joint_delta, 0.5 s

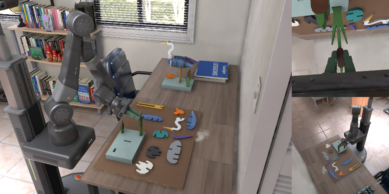R joints -51 31 126 64 -50 -24, 420 158 157, 89 1 -46, -1 100 0, 14. Torso joints 417. Base. Camera 835 -877 952, -29 81 -52, 95 32 -3

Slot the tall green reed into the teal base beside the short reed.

R493532503481482540486
